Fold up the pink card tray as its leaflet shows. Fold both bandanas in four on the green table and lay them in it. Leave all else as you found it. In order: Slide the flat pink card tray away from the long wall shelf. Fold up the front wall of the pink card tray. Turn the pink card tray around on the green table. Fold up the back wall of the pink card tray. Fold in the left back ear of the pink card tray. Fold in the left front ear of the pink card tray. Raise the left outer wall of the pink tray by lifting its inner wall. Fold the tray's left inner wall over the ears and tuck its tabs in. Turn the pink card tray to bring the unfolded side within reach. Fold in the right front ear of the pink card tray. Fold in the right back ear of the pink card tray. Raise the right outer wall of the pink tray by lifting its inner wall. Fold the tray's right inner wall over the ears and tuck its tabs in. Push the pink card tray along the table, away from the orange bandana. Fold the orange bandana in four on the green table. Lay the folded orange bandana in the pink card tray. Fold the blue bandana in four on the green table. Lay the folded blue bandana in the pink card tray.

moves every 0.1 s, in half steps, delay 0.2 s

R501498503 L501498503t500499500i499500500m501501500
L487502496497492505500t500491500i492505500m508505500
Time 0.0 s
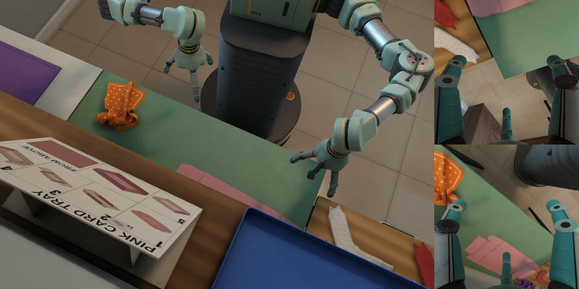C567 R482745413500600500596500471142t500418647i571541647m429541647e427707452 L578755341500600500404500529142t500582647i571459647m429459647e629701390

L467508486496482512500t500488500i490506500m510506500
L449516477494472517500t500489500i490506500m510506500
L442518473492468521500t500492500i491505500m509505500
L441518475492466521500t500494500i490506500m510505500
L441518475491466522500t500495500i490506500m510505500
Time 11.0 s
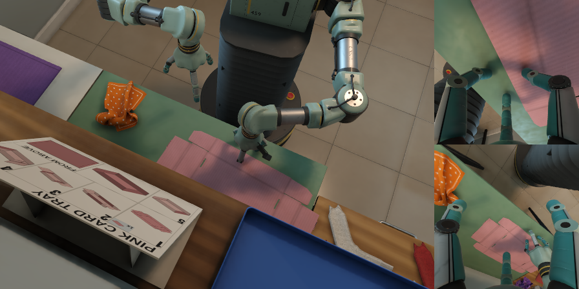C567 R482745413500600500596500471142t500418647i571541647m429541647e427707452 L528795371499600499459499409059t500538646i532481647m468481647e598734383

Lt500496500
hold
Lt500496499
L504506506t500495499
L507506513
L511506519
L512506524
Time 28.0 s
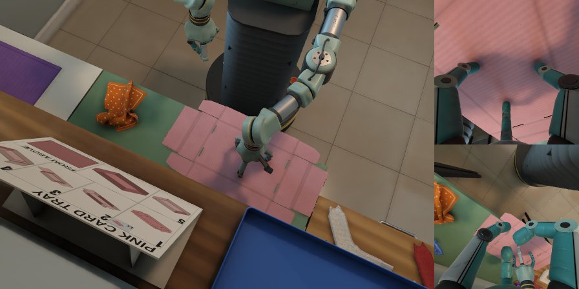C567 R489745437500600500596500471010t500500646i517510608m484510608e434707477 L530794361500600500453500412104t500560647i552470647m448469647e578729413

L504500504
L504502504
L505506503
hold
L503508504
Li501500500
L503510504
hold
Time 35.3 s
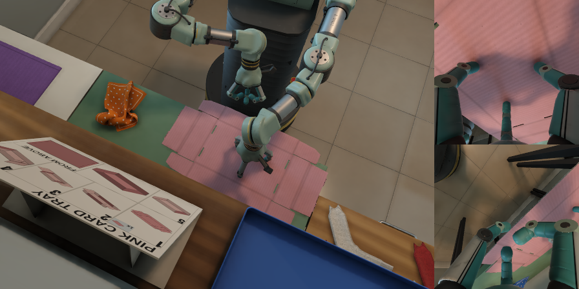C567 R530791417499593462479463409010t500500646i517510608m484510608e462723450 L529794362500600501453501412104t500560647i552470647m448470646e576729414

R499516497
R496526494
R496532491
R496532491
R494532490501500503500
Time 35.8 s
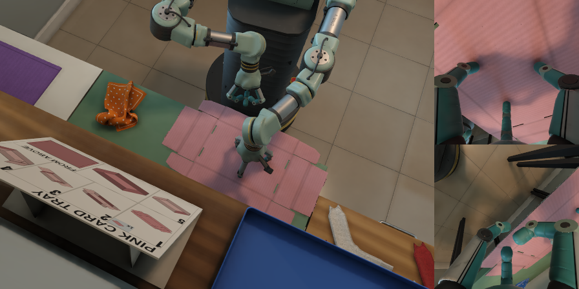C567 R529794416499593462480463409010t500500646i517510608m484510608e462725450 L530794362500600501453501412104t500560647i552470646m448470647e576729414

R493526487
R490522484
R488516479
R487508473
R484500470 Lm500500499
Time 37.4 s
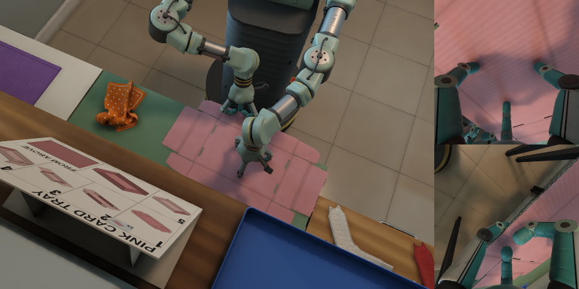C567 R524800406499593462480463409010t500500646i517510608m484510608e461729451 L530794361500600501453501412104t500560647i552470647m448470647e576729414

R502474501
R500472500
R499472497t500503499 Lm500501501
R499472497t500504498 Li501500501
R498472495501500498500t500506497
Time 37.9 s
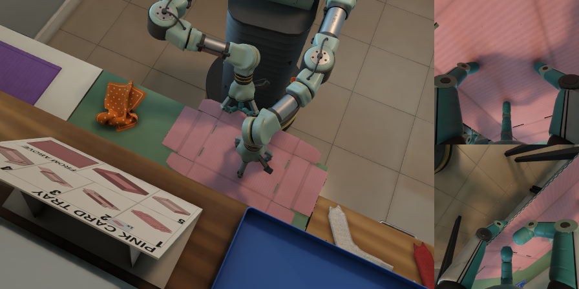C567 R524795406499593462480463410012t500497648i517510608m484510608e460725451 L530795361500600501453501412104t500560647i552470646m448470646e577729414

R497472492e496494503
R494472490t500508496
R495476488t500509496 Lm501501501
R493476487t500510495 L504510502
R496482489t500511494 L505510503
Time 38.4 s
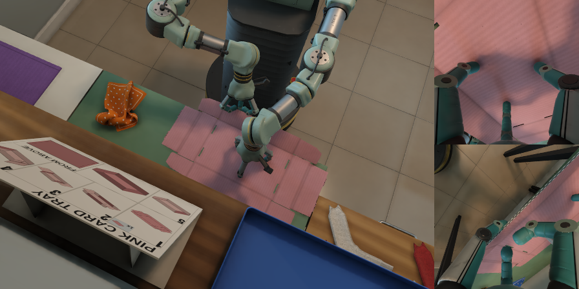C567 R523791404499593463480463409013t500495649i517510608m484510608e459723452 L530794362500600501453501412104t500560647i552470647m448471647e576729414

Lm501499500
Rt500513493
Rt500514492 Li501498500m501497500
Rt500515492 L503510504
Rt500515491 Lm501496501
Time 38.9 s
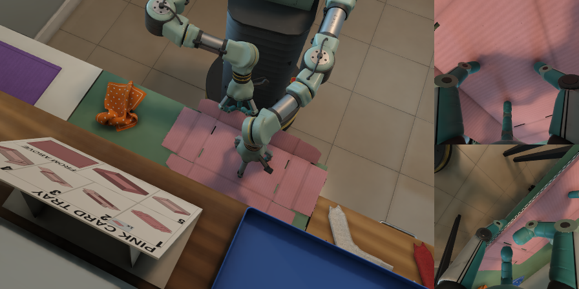C567 R522789403499593463479464409013t500495650i517510608m484510608e459722452 L530794361500600501453501412103t500560647i552471647m448472646e577729414

Rt500515491 Li501497500
Rt500514491 L504510504
Rt500514491 Li500497500m500496500
Rt500513491 Lm500495500
hold
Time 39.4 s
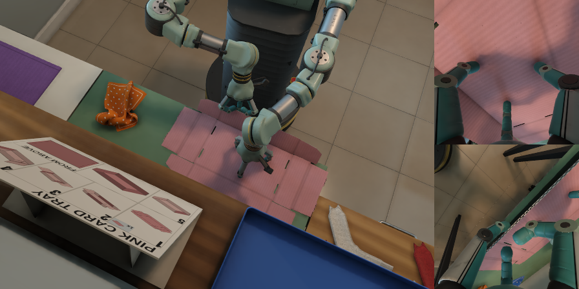C567 R522789403499593463479464409010t500500647i517510608m484510608e459722452 L530794361500600501453501412104t500560647i553471647m448472647e577729414

hold
hold
Rt500510493 Lm500495500
L504512506i499497501
L504516504
Rt500509494 L504520504m500497501
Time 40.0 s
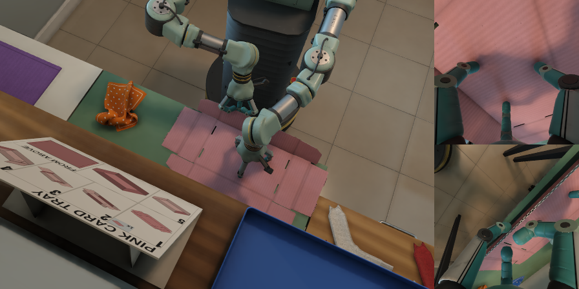C567 R522789403499593463479464409011t500502646i517510608m484510608e459721452 L530794361500600501453501412104t500560647i553470646m448469646e577729413

L504522506
Lm500498501
L504520506
Rt500508495 L504522506m500498501
hold
hold
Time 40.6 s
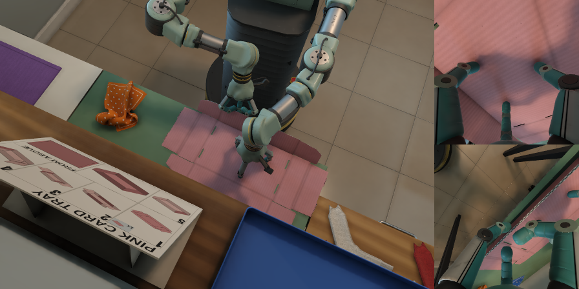C567 R522789403499593463480464409011t500501646i517510608m484510608e459722452 L530794361500600501453501412105t500560647i552470647m448469647e576729414

R497488492499500502500 Lm500498501
R494482486t500508495 L503524504
R492480480 Li499497500
R490482479497500501500 Lm500499500
R490486479
R489488477 Li499497501m500499501
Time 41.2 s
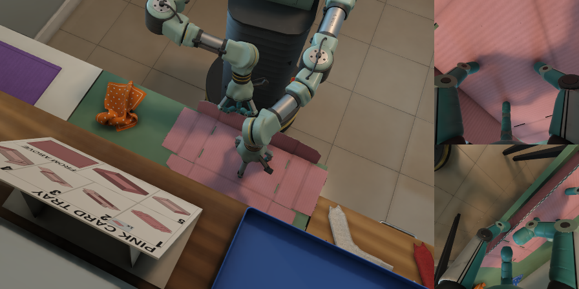C567 R521787401499593463480463409010t500500647i517510608m484510608e459720452 L530795361500600501453501412105t500560647i552470646m448469647e576729414

R489490477
R488492476
R488494476 Lt500499500m501499501
R488498476 Lm501499501
R489500477
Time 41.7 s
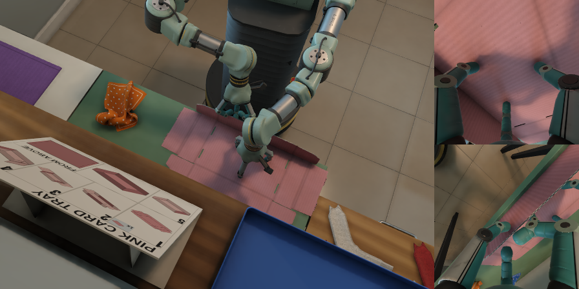C567 R519785397499593462480463409010t500500647i517510608m484510608e459719452 L530795361500600501453501412105t500560646i552470646m448470646e576729414

R489504477 Lm501499501
R489506477
R489508477
R491508482
hold
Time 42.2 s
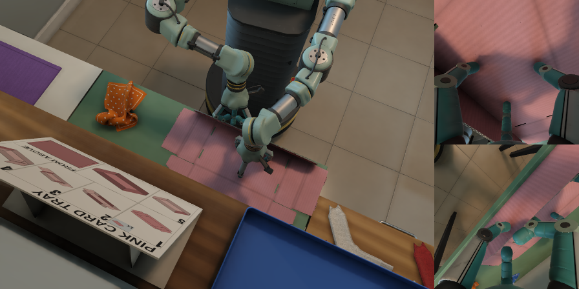C567 R516786392499593462480463409010t500501646i517510608m484510608e459720452 L530795361500600501453501412104t500560646i552470646m448470647e575729414

hold
hold
Rt500504498
R500502500 Lt500501500m501498501
R501500507t500503499 Li499497502
R505500516t500502499
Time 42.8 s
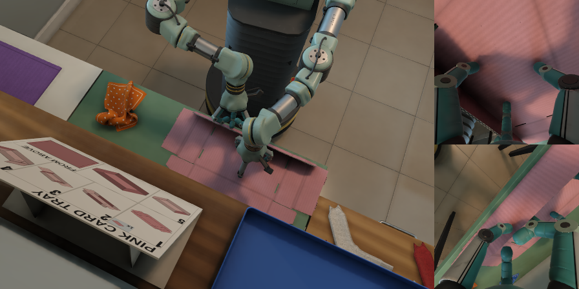C567 R516786391499592462480462410012t500504644i517510608m484510608e459720452 L530795361500600501453501412104t500560646i552470646m448470647e575729414

R508500520t500501500 Lm501498501
R507500521502500501500
R507502521t500499501
R509504522
R509506522t500498501 Li499498500
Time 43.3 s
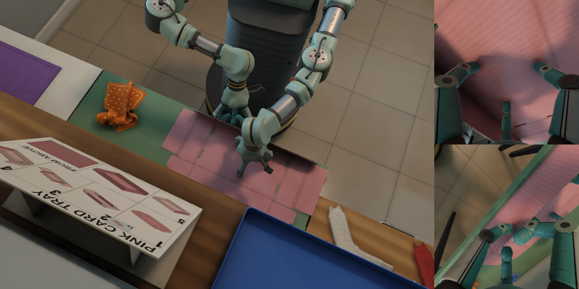C567 R517785394499592461480462410013t500505644i517510608m484510608e459719452 L530794361501600501453501412104t500560646i552470647m448470647e575729414

R509508522t500497501 Lm501497501
R512508521t500497501
R511506519t500497501 Lt500499500i498498500
R507504513t500498501
Rt500498501
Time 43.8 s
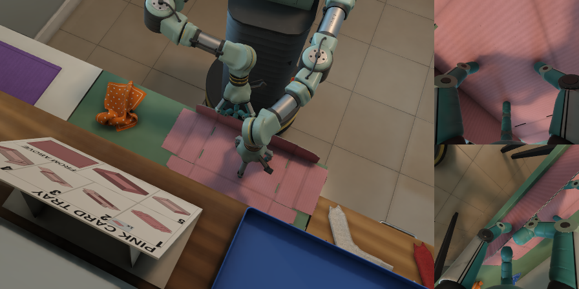C567 R519786398499592462480462409011t500502646i517510608m484510608e458719452 L530795361500600501453501412105t500560646i553469647m448470647e575729414

Li498499501
hold
Li498500501
Rt500501500 Lm501498500
Lt500492500i492505501m507504500
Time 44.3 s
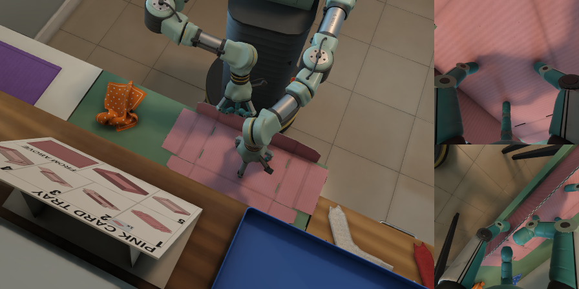C567 R520787400499593462480463409011t500499647i517510608m484510608e459719452 L530795361500600501453501412105t500560646i553469646m448470647e576729414

Lt500488500i489507500m510506500
Rt500501499 L503524504m511507500
Lt500490500
Rt500502499 Li488507501m511507501
Lt500503500i488508501m512508501
L504526504t500506500
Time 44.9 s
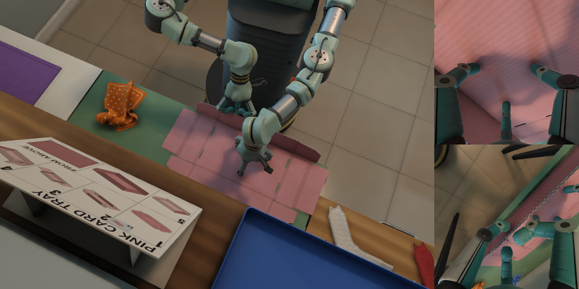C567 R520787400499593462480463409010t500499647i517510608m484510608e459719452 L530795361500600500453500412097t500554646i550470646m450470646e576729414

hold
L504524502i488506501m512506501
hold
Li488505501
Li488505501
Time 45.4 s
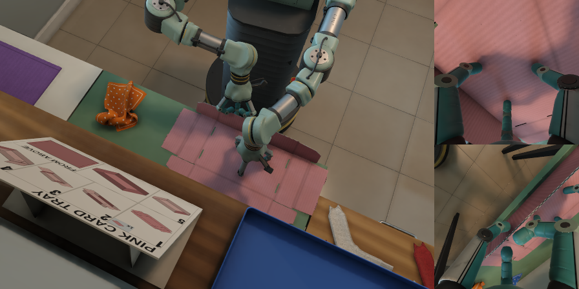C567 R520787400499593462480463409010t500500647i517510608m484510608e459719452 L530795362500600501453501412095t500556646i549474646m451474646e576729414

Lm512505500
Rt500502499
hold
Li488505500m511505500
Lm511505501
L503522499
Li488505501
L503524499t500493500i493502500m507503500
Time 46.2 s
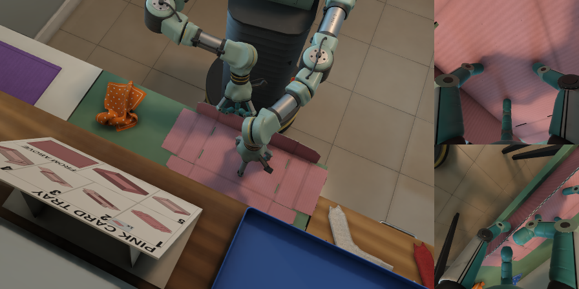C567 R520787400499593462480463409010t500500647i517510608m484510608e459719452 L530795362501600501453501412091t500558646i546475646m455475646e576729414

Lt500482499i480510497m520510496
Lt500472497i468517492m532518491
Rt500501499 Lt500469494i464520488m536520487
R502498501 Lt500468493i472516489m528516489
L509520513t500497502i515491506m484491507
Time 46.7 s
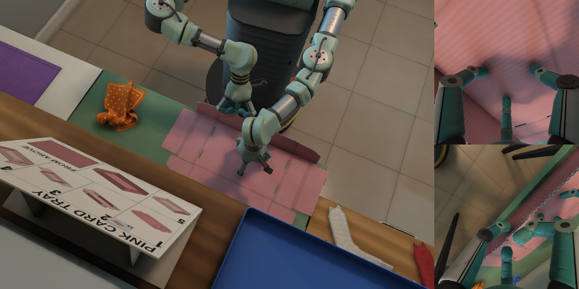C567 R520787400499593462480463409010t500500647i517510608m484510608e459719452 L529795361500600500453500412064t500550646i531482644m470483644e576730414

L503496504500500500500t500508505
L503494504t500516507
Lt500515505i515492504m485491504
Lt500510502i510495502m489494502
Lt500509501i508496502m491495502
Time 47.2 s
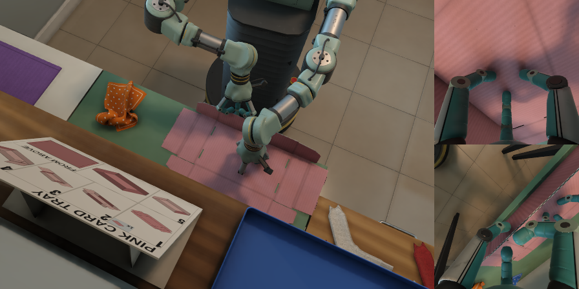C567 R520787400499593462480463409010t500500646i517510608m484510608e459719452 L529795360499600497453497412050t500536647i527484645m473485645e578729413

Lt500505499m492495501
R496498498 Lt500499498i506496501
R491498496 Lt500494499i507496502
R482496491 Lm494496502
R474494485 Lt500496500
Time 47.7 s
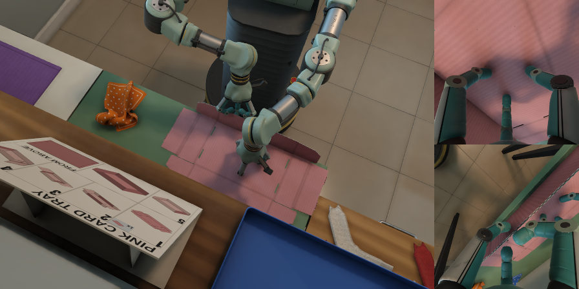C567 R519787400499593462480463409010t500500646i517510608m484510608e458719453 L529794360499600498453498412065t500544647i533481646m466480646e577729413

R472492479
R471494477 Lm496497501
R476496477
R480500477500502500500t500503499 Lm498498501
R486502479 Li504496501
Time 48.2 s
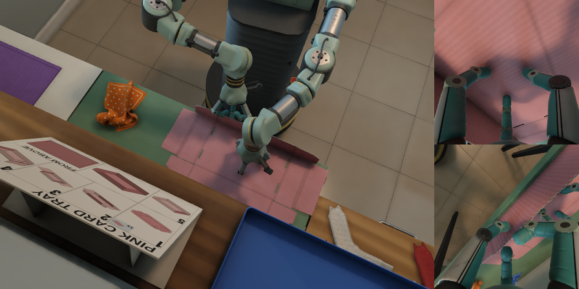C567 R515786396499593462480463409011t500499647i517510608m484510608e456719454 L529794360499600498453498412064t500539647i535480647m464480647e577729413

R490506479t500504499 Li503496501m500498501
R492508480 Li502496501
R492512480t500503498 Lm501498501
R491514482 Li501497501m501498501
R491516482 Li500497501m502498501
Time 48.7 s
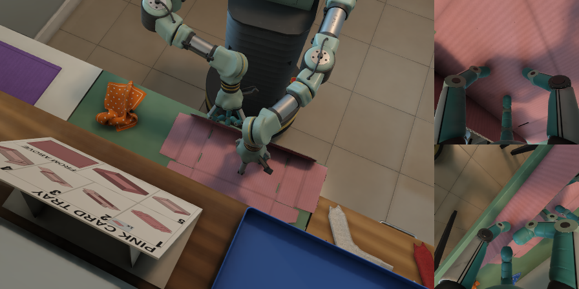C567 R512787392499593463480463409010t500500647i517510608m484510608e456720454 L529794360499600498453498412065t500539647i536480647m463480647e577729414

R492514485 Li499497500
Lm502497500
Rt500499501 Li498497500
Rt500498502 Li498498500
Rt500497502 Li497498500
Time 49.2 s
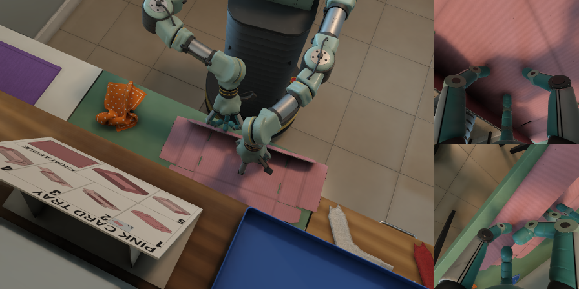C567 R510789389499593462480463409012t500503644i517510608m484510608e457721453 L529794360499600498453498412064t500539647i537480647m466481647e577729414

Rt500496503
Li496498500
Rt500495504 Li496499500
Rt500494504 L503512504
Rt500494504 L503518504i496500500
Rt500494503 L502520505
L502522505i496501501
L502524505m501497501
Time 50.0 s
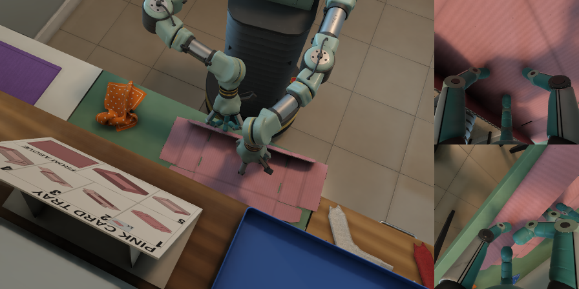C567 R510788389499593462480463409011t500501647i517510608m484510608e457721453 L529794360499600498453498412064t500539647i535478646m466480646e576729414

Li495501501
Li495501501m502496501
Rt500498501 L501524503i495501500
Lm502495501
Rt500499501 Li495502500
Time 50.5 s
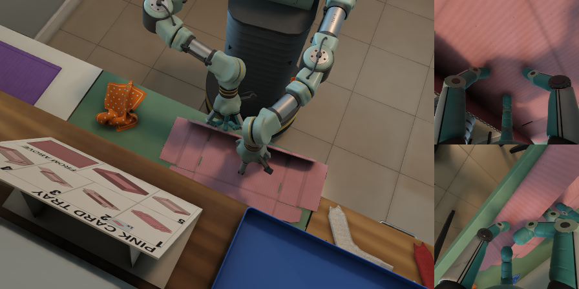C567 R510788389499593462480463409011t500499648i517510608m484510608e457721453 L529794360500600498453498412063t500539647i535480646m466482646e576729414

Li494502501
Rt500499500
R496504494t500499500 L501526503m502495502
R491500487
R487498480502500501500 Li493503501m502494502
R482500478t500502499
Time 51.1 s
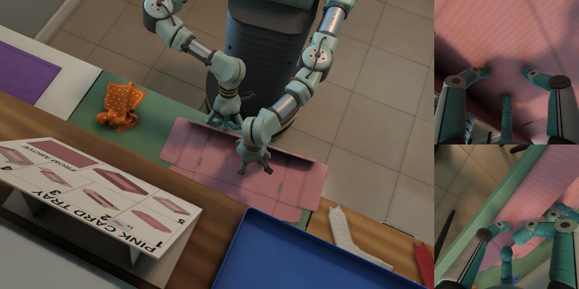C567 R510788389499593462480463409011t500498647i517510608m484510608e457722453 L529794360500600498453498412063t500539647i535479647m466481646e575729414

R482504478
R483508480t500505498 Li493503500
R487510480t500506497
R487516480 Lm502493501
R487518480t500508497 Lm502492501
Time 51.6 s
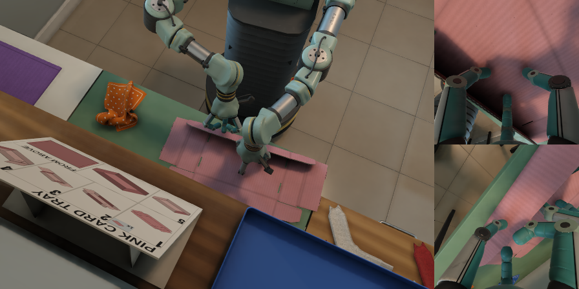C567 R509788386499593464480464409014t500493650i517510608m484510608e457721453 L529794360500600499454499411062t500539647i534481647m466482647e575729414

Rt500512495 Lm502491501
Rt500513495 L499528502i497500500
Rt500514494 L499530502i498499500m501489501
Rt500512495 Li499499500
Rt500513494 Li500498501m500488501
